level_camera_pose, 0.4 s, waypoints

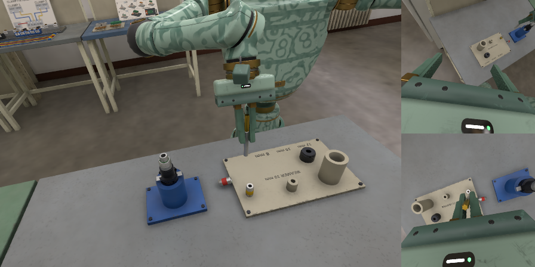R 68 311 367, 4 93 -37, -100 1 -9, 9. L 515 140 558, -33 73 -60, -89 -2 46, 110. Base. Camera 1363, -6 62 78, 100 9 0
R517578342504593463400501491009 L629535389467573440411498546110 B500500500

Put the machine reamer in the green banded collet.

R481565340493593463402501519000
